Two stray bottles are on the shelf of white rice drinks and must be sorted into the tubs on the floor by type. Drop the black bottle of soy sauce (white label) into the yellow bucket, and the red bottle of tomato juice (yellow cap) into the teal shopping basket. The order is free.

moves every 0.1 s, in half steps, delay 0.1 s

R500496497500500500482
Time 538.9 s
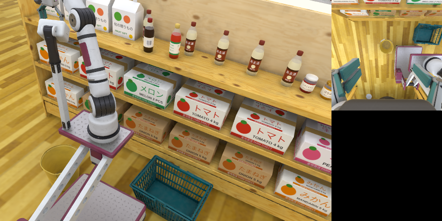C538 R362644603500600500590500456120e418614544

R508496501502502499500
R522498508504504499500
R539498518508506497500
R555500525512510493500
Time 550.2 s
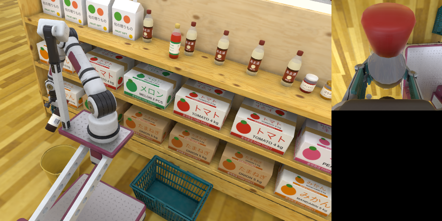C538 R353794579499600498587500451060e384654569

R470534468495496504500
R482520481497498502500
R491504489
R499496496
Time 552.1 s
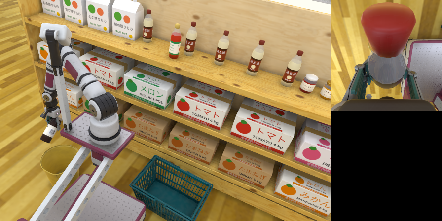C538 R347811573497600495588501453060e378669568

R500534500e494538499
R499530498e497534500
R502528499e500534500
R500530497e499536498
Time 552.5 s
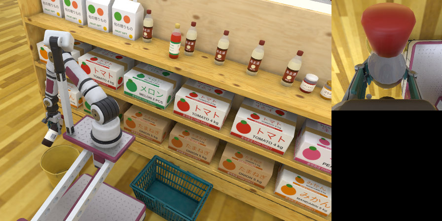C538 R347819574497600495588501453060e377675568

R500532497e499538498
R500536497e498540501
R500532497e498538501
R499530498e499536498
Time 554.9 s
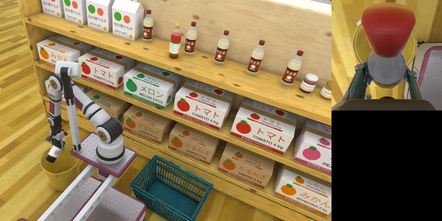C538 R347858573497600495588500453060e373713565

R502566506
R502584509
R501594507
R501602507
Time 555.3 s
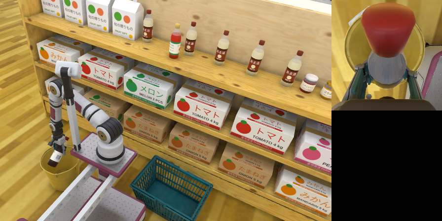C538 R347873575498600494588499453060e369728568

R501602507
R501602507498498501500
R501602504
R501602504
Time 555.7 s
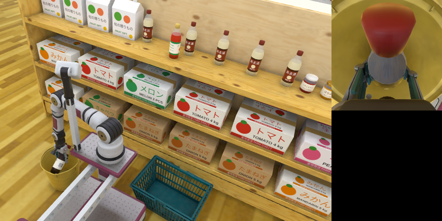C538 R347900577498600494589499454060e367757572

R502598503
R501584502
R500568500
R498548501
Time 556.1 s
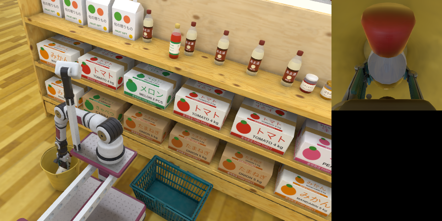C538 R347920577498600493589499454060e369775571

R501534502
R500522500
R502514499
R500504500
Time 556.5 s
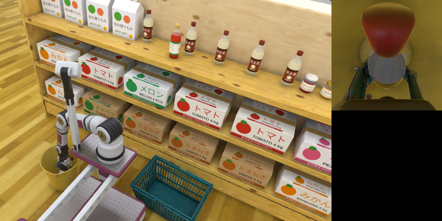C538 R347931577498600494589499454060e372787569

hold
hold
hold
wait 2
R497494500
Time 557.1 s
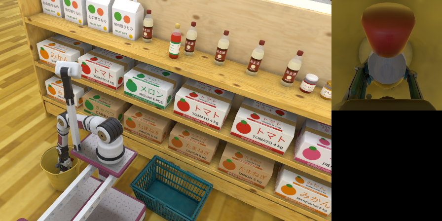C538 R347932577498600494589499454060e372787569

hold
hold
hold
R500496500500500500540
R500496500500500500540
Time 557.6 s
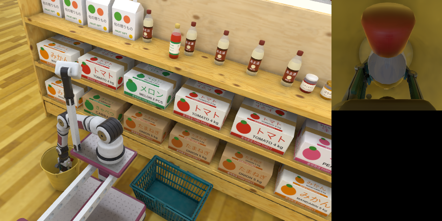C538 R347932577498600494589499454060e372787568

R502494499500500500538
R502496499
hold
hold
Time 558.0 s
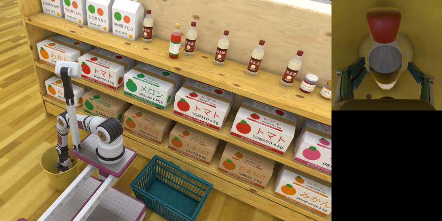C538 R347932577498600494589499454101e372787569

R500490500
R500478500501500502500
R500462500
R500448500
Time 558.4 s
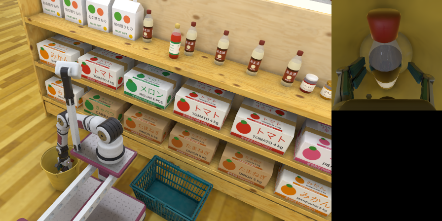C538 R347930577497600494589500454101e371785569

R500430500
R500414500
R500404500
R500402500
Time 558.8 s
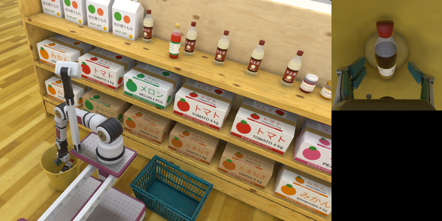C538 R347916577497600494589501454101e368770571

R500402500
R500402500
R500412500
R499424498
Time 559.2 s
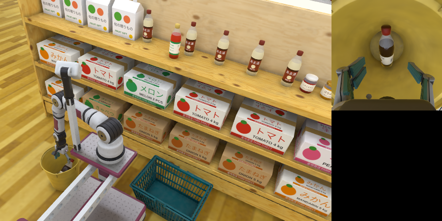C538 R347895577496600495589501454101e368748572

R499440498
R500458500
R502474499
hold
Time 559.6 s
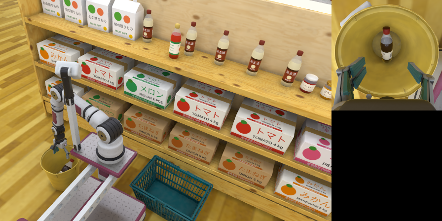C538 R347882577497600494589500454101e369736571

hold
hold
R500496500
R500494500
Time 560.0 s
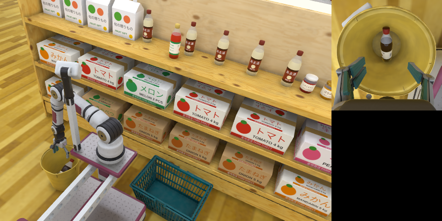C538 R347881577497600494589500454101e369735571

R506484505
R515472509
R525454516
R534438521
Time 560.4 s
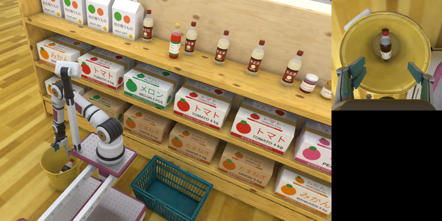C538 R349877579497600494589500454101e370732572

R545422528500502500500e550426525
R552412531
R556408533
R556410530
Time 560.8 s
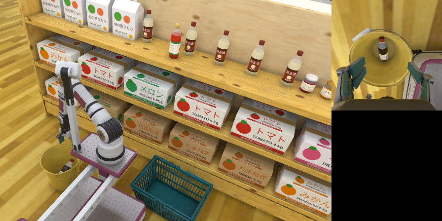C538 R360860585496600494588501453101e380717576

R556410530
R555410528
R558408529
R559408527
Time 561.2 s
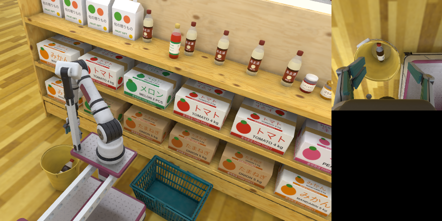C538 R372840591496600495588501453101e395699577

R558410526
R559408527502500499500
R560408524
R560410524500500497500
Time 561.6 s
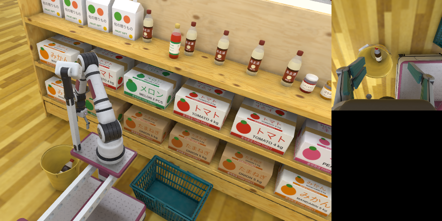C538 R387819598496600496589501454101e416680571

R561410523500500497500
R561408523503500498500
R561408523
R563408522503500498500
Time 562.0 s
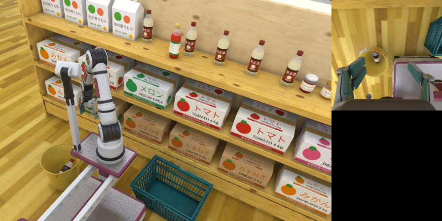C538 R399802602498600497589501454101e427671563

R563410522503500498500
R563410519505500496500
R563412519505502496500
R564408521505502496500
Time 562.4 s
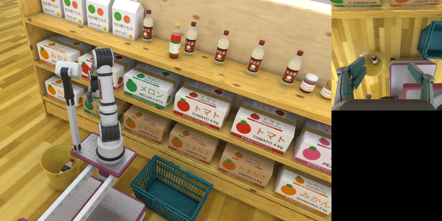C538 R415780608499600501588501453101e440661546

R563412519505500496500
R564412516506500495500
R566410517508502494500
R564410516508502494500
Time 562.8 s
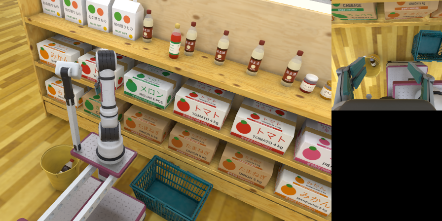C538 R429761611502600505588501453101e445658533

R565410515508502494500
R568410516511502494500
R568410516512502493500
R567412514512502493500
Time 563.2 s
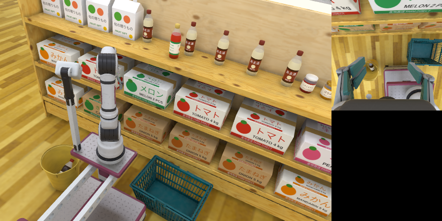C538 R443742615506599513588501452101e448657524

R567412514514502492500
R567412514514502492500
R568410513515502491500
R568414513515504491500
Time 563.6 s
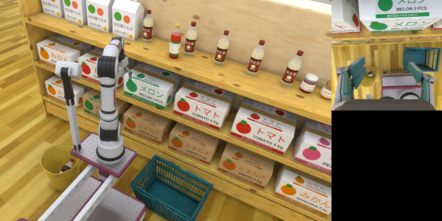C538 R456725618511597522587501451101e449656518

R568414513515504491500
R571412513517504489500
R569416514517504489500
R571416516516504488500
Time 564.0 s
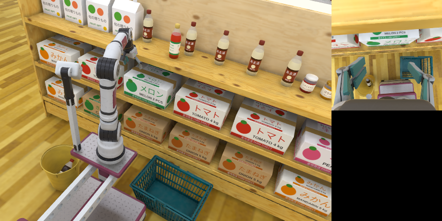C538 R474704621520592534586501448101e450656514

R572416515517506486500
R572418515519506488500
R575418518519506488500
R573420519519508488500
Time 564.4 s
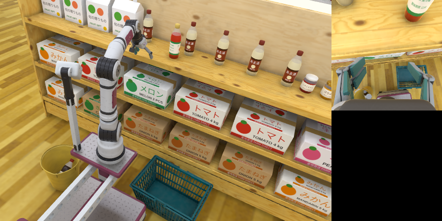C538 R488689624528586544584500446101e450656515

R576420519520508487500
R577420521519508485500
R578422523519510485500
R577424524519510485500
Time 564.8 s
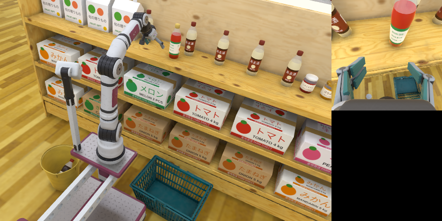C538 R507670630540575553580500440101e452657523

R570434521516510488500
R559446520513508490500
R545460516511506491500
R529472511508504494500
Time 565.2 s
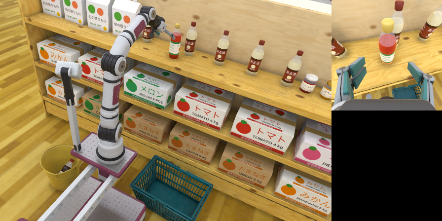C538 R519659634548567557576500435101e454657529

R514484505
hold
hold
hold
hold
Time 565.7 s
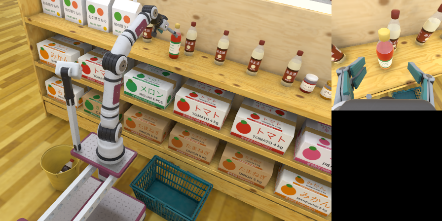C538 R522657635550565558575500434101e455658532

R500496497
R499496496
hold
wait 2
R505504506
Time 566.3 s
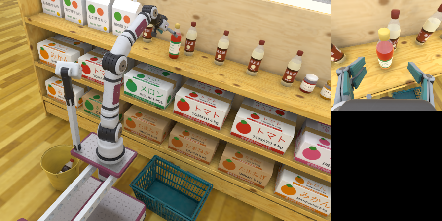C538 R522657635550565558575500434101e455658532

R512514516499502498500
R521528530
R526538540502502499500
R532548551
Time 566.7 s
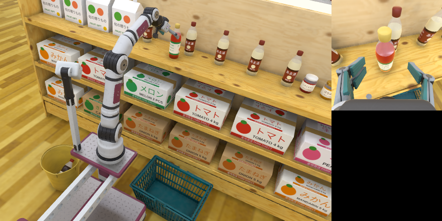C538 R527663642551564557575500433101e456659537

R535552554
R533548545500502500500
R528538536
R521524527
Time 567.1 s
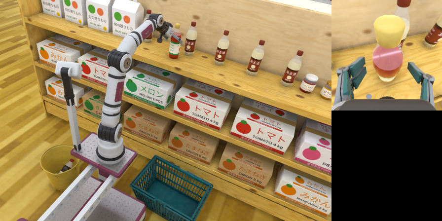C538 R534674652552565556574500432101e460662547

R515514516
R508506507
hold
hold
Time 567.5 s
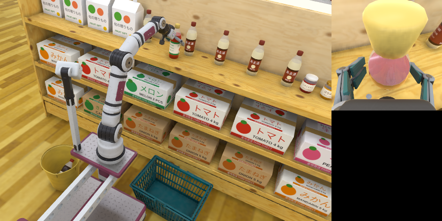C538 R536677655552564556574500432101e461663549

hold
R499496498500500500460
R499496498500500500460
R499496498500500500460
hold
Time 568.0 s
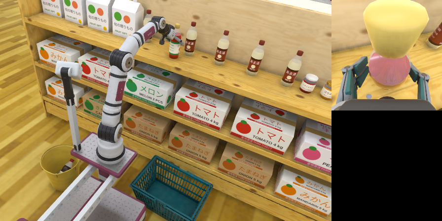C538 R536677655552564556574500432068e461663549

hold
hold
hold
R499498498500500500497
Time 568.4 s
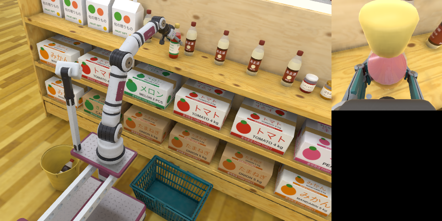C538 R536677655552564556574500432061e461663549

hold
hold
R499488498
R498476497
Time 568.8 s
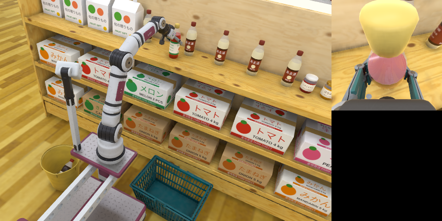C538 R536677655552564556574500432060e461663549

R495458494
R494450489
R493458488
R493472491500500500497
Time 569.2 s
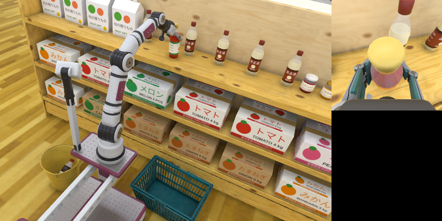C538 R535669654552564556574500432062e461663550

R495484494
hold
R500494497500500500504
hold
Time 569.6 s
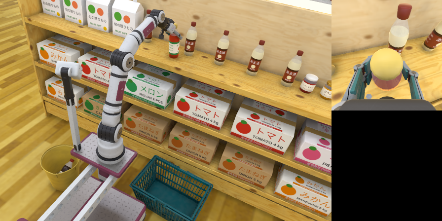C538 R534667653552564556574500432063e461663550

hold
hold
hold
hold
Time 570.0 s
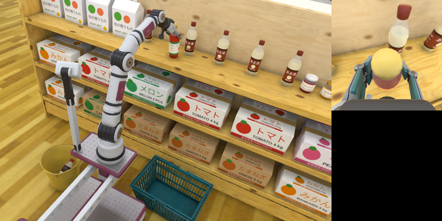C538 R534667653552564556574500432060e461663550

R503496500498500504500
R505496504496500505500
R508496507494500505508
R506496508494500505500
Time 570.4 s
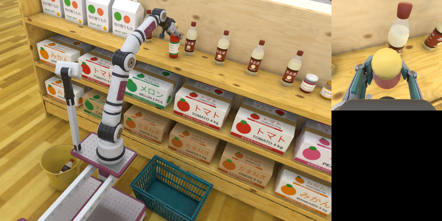C538 R535667654549568554574500433060e464666555

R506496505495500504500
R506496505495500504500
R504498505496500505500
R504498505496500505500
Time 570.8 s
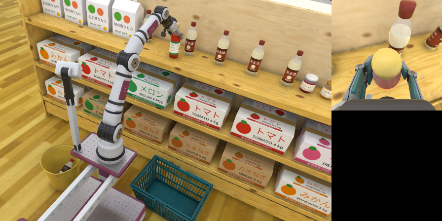C538 R537668656547572551574500433060e469670561

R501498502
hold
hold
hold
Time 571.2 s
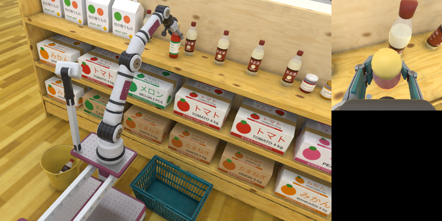C538 R537668656546573551574501433060e470671563

hold
R500498500500500500540
R500498500500500500540
R499498498500500500540
R499496496500500500525
hold
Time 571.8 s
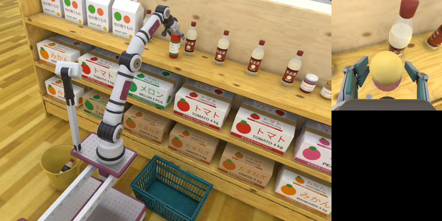C538 R537668656546573551574501433102e470671563

R500496497
hold
R499504498502500496500
R499514498504500495500
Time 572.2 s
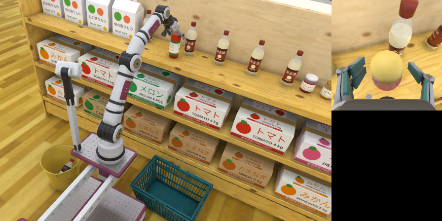C538 R537668656546573551574501433102e470671563

R496520495507500492500
R497528492510500490500
R497524492509498493500
R498518494508498494500
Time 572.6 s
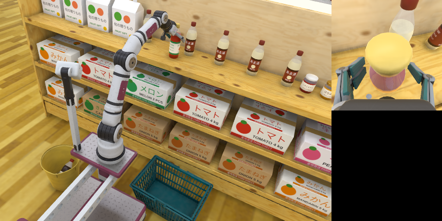C538 R537674656550567555574500433102e462664552

R498508497
hold
hold
hold
R500496497500500500460
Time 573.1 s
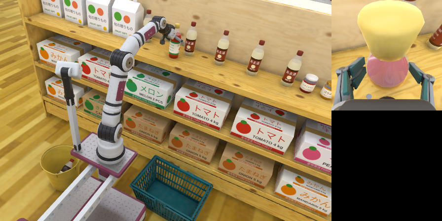C538 R537677655551564557574500433102e461663550

R499496498500500500460
R499496498500500500461
hold
R500496497500500500493
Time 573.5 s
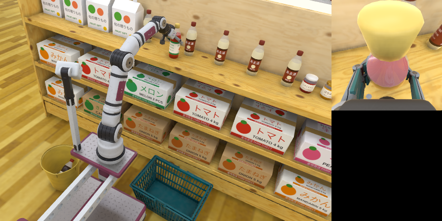C538 R537677655551564557574500433063e461663550

hold
hold
hold
hold
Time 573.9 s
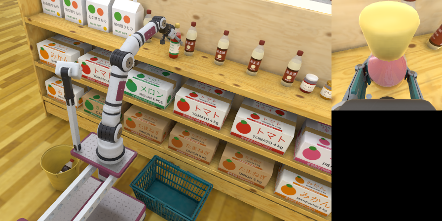C538 R537676655551564557574500433060e461663550

R499496498500500500509
R499492498
R499482498
R496468495
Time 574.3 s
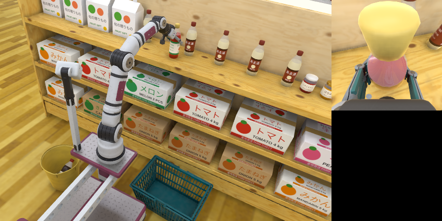C538 R537676655551565557574500433060e461663550

R495452491500500500507
R491450489
R491462489
R493474491
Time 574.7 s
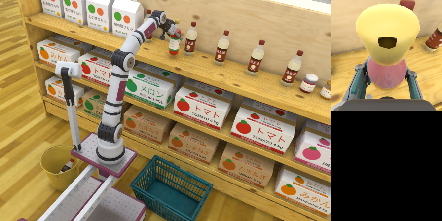C538 R535668654551565556574500433060e462664552

R496486495502500499508
hold
hold
hold
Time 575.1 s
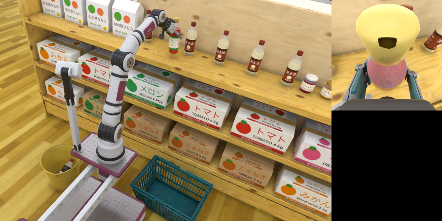C538 R535667654551564557574500433060e462664551

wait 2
R501490482500502500500
R503486465
R504480444500502503500
R509480424500504503500
